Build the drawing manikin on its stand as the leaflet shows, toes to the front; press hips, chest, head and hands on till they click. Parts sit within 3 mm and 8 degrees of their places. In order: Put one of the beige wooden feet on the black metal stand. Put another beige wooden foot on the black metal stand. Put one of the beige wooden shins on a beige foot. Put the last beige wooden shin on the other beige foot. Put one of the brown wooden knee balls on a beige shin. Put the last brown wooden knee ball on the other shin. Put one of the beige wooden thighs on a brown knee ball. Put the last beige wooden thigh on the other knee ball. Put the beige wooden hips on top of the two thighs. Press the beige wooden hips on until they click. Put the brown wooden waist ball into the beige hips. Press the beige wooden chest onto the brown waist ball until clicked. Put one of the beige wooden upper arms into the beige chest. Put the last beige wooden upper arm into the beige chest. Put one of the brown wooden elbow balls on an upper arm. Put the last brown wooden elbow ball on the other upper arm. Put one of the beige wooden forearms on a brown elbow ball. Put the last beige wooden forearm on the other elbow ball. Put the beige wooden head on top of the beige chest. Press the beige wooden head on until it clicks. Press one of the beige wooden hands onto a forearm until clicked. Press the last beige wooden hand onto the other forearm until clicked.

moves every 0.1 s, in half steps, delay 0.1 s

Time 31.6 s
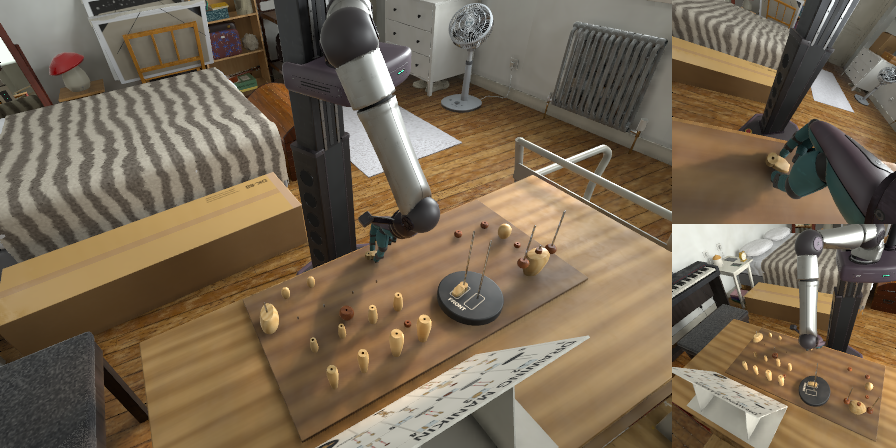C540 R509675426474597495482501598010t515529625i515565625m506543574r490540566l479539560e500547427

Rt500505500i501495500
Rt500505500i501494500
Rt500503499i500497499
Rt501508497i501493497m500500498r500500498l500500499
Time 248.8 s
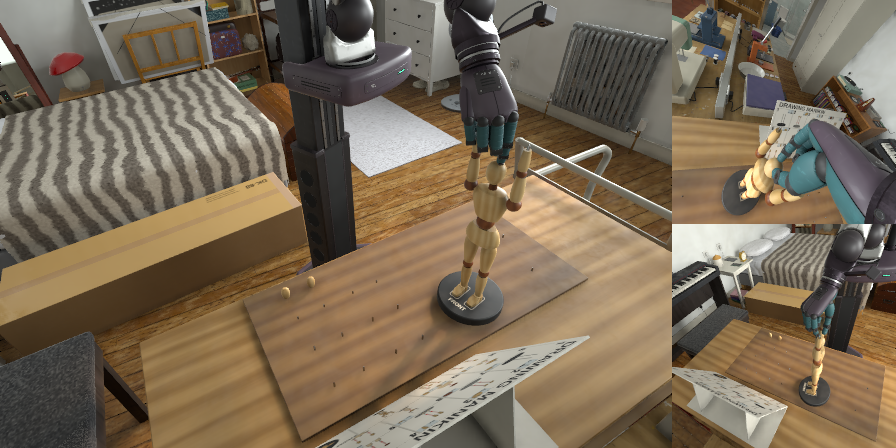C540 R558585388516599499495500400001t515533625i516556626m507543574r490540566l478539559e525479481

Rt499505500
Rt500505500
R499502501t500505500
R499508501t500503499i500498500
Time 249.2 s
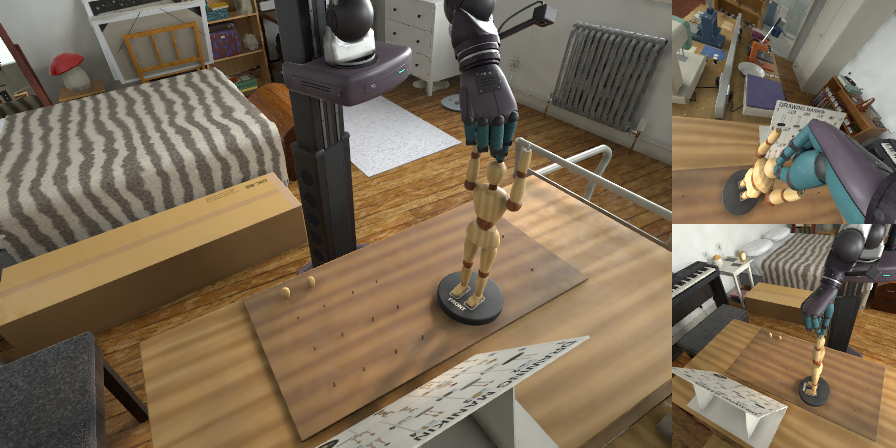C540 R558585388516599499495500400000t515539625i517551625m507543574r490540566l478539559e525479481

R499514501t501507498i501493498m500500499r500500498l500501499
R499518501t501505498i501494498m500500497r500500497l501501498
R499524501500498500500t501507498i501493498r500500497l501501498
R499528504t501508497i501493497m500500497r500500497l500500498
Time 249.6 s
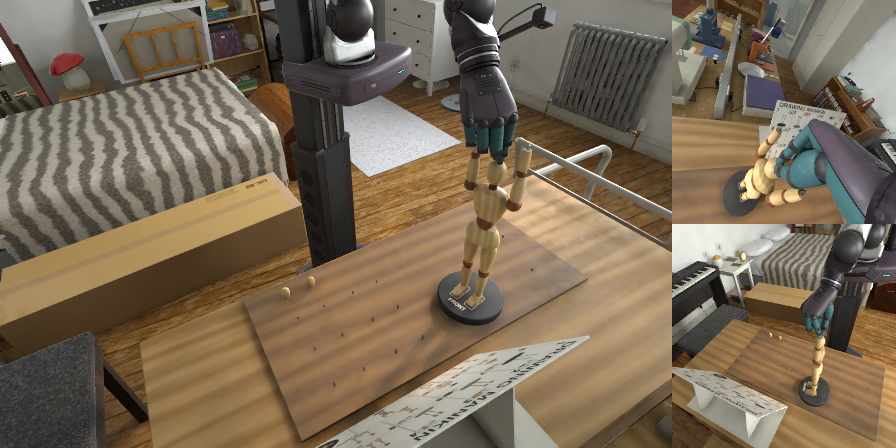C540 R558586387517599498495499400000t515539625i517550625m507543572r490540564l479540558e526479480

R497532506i501493498m500500497r500500497l500500498
Rl500501498
Rm500501498r500501498
hold
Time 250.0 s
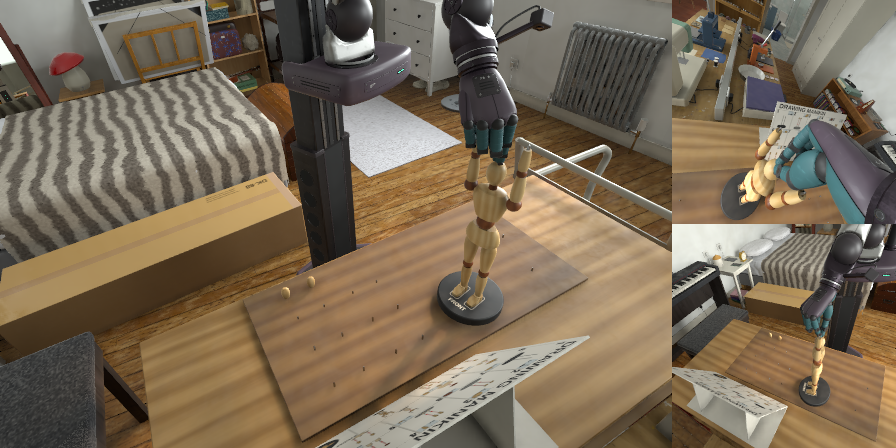C540 R558587387517598497496498400000t515538625i517548625m507544568r490541561l479541555e526480480

R500524506l500500499
R500512506
R500502506
R500494506
R499490504
